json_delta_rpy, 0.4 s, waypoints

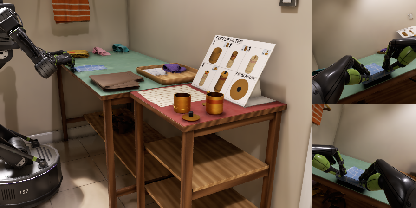R 398 16 829, 56 46 -68, 77 -1 63, 0, tips 13 39 125, 23 49 125, 4 49 126, -10 41 57, -22 41 52. L 398 100 826, 58 -45 -68, -76 -1 -64, 0, tips 15 -41 126, 27 -50 126, 7 -52 127, -9 -41 57, -22 -41 52. Base. Camera -53 -2078 1243, 43 85 -31, 89 -46 -1

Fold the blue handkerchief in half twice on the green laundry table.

{"right": {"position": {"x": 45.4, "y": 1.2, "z": 39.0}, "rotation": {"roll": -0.3, "pitch": 14.8, "yaw": 0.4}, "thumb": {"thumb_x": 3.0, "thumb_y": 22.4, "thumb_z": -8.6}, "index": {"index_x": -2.3, "index_y": -9.5, "index_z": -3.8}, "middle": {"middle_x": 1.2, "middle_y": -10.0, "middle_z": -5.3}, "ring": {"ring_x": -0.4, "ring_y": 2.4, "ring_z": -1.4}, "little": {"little_x": 0.5, "little_y": -0.5, "little_z": 0.3}}, "left": {"position": {"x": 46.2, "y": -0.1, "z": 39.7}, "rotation": {"roll": -0.3, "pitch": 15.2, "yaw": 0.0}, "thumb": {"thumb_x": 2.1, "thumb_y": -24.5, "thumb_z": -9.0}, "index": {"index_x": -5.2, "index_y": 10.9, "index_z": -4.7}, "middle": {"middle_x": -1.7, "middle_y": 13.2, "middle_z": -7.1}, "ring": {"ring_x": -1.2, "ring_y": -2.3, "ring_z": -1.3}, "little": {"little_x": 0.2, "little_y": -0.3, "little_z": -0.7}}, "base": {"forward": 0.2, "left": 0.0, "turn_left": 0.0}}
